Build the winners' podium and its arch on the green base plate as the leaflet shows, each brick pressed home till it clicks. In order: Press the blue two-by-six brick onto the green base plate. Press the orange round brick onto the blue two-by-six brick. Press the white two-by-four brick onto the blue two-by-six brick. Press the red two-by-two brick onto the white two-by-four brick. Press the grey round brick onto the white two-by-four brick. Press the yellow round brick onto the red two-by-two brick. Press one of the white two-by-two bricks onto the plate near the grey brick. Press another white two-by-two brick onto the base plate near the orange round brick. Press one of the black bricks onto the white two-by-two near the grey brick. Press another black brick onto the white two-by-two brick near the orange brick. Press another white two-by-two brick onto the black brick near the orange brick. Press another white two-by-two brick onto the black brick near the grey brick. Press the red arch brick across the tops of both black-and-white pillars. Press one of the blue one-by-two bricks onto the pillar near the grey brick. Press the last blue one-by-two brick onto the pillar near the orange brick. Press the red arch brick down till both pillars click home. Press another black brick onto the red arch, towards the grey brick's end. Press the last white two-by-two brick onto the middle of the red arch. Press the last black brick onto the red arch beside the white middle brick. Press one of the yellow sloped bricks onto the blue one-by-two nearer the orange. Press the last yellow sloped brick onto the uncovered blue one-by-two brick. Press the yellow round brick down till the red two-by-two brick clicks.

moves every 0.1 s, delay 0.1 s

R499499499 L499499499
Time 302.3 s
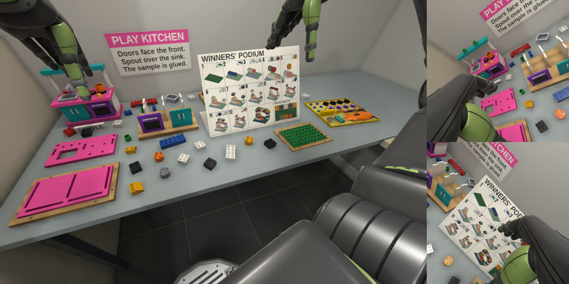C544 R545526355499600500450499587096t515488623i521606624m504606625r487607622l472604602e604531309 L438533325500600500550500414096t515512623i521394624m504394625r487393622l472396602e401509249

Lm500502500
Li498500500m500519499r500511501l500502501
Li496500500m500544485r500542494l502524507
Li495500500m501555462r502563467l506554496
Lm502541456r503551448l507561468
Li498500500m502517469r502523457l505539455
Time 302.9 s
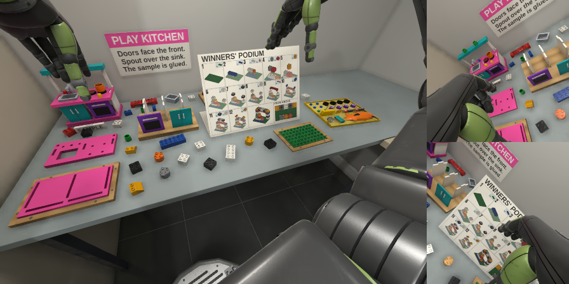C544 R545526355499600500450499587096t515488623i521606624m504606625r487607622l472604602e604531309 L438533325500600500550500414076t515512623i517395624m505448599r488450602l476438606e401509249

Ll501510465
Lm500501494l500499484
Lm500500496r500500498
Rm500498500 Lm500500497r500499496l501500497
Ri498500500m500481499r500489501l500498501 Lr500500498
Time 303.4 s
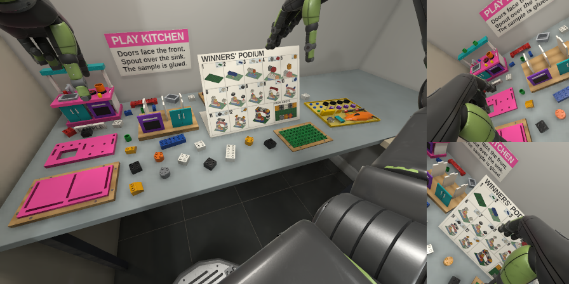C544 R545526355499600500450499587096t515488623i521606624m504606625r487607622l472604602e604531309 L438533325500600500550500414072t515512623i515395624m506456575r490460570l478461561e401509249

Ri496500500m500456485r500458494l502476507 Lr500500498
Ri495500500m502445462r502437467l506446496 Lr500500498
Rm502459456r503449447l507439468
Ri498500500m502482469r502477457l505461455
Rl501489465
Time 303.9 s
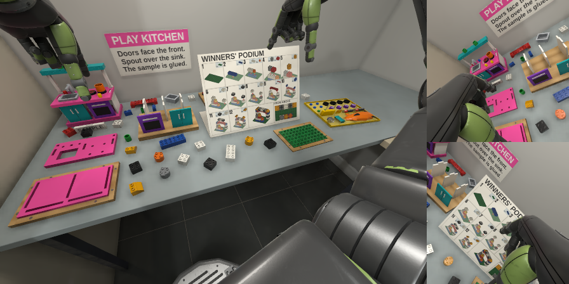C544 R545526355499600500450499587072t515488623i516604624m506545585r490540580l478541586e604531309 L438533325500600500550500414072t515512623i515394624m506456575r490460566l479461560e401509249

Rm500499494l500500486
Rm500500495r500500498l501500496
R500497499r500500498l501500498 L500498499
R500493499r500500498l501500498e500495500 L500494499e501495500
R499488498r500500498e501490500 L500489498e500489500
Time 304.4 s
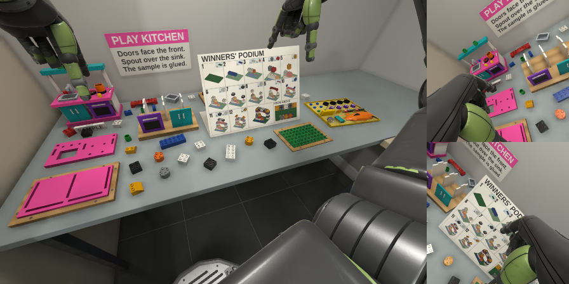C544 R545526355499600500450500587072t515488623i515605624m506543574r490539569l479538562e604531309 L438533325500600500550500414072t515512623i515394624m506456575r490460566l479461560e401509249

R499484498l500500499e501485500 L499484498e500484500
R499480499r500500498e501482500 L499480499e500481500
R499476499r500501499l500501499e500478500 L499476499e501478501
R500472499r500501499e499475500 L500472499e502476501
R500473498e499476500 L500474499e502477500
